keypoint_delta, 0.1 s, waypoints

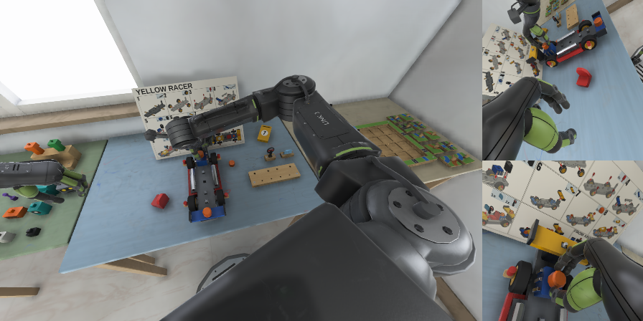R -158 473 413, 0 100 1, 5 -1 100, 26, tips 16 26 124, 24 67 126, 7 68 125, -10 43 57, -22 42 51. L -466 406 201, -1 100 0, -84 -1 -55, 33, tips 16 -23 124, 24 -70 126, 6 -71 125, -10 -41 66, -21 -39 59. Base. Camera 584, 0 78 62, 100 0 0

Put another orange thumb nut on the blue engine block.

R499494500507500493491500502t500496500i500503500m500503500r500500500l500500500 L501499501496501496504501501t500500500l501500499 B501500500
